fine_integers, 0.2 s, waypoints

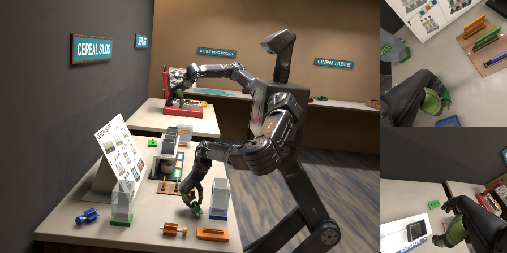R 470 -398 293, -1 -1 -100, 70 -71 0, 68, tips 15 5 124, 23 88 125, 6 88 125, -10 41 66, -22 39 60. L 329 236 27, -37 -6 -93, -92 -14 38, 12, tips 15 -27 124, 15 -65 125, 6 -43 72, -10 -40 63, -21 -39 57. Base. Camera 369 1462 605, 1 -97 -22, -99 -3 10
46992,-39844,29262,29084,11866,-197,6757,1546,526,12415,2343,8803,12544,605,8762,12524,-978,4076,6563,-2150,3920,5987,32942,23555,2654,21389,-18431,-3504,1214,1509,-2685,12391,1498,-6466,12511,611,-4331,7152,-973,-4003,6347,-2133,-3940,5704,0,0,0

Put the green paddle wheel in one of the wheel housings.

47008,-39851,29253,29086,11866,-193,6750,1552,536,12418,2339,8793,12512,604,8746,12523,-980,4079,6546,-2112,3923,5901,33065,23140,3487,21235,-18624,-3555,0,1710,-4974,11692,1820,-4437,11767,609,-4326,6935,-973,-4004,6042,-2032,-3939,5551,-2,-4,1
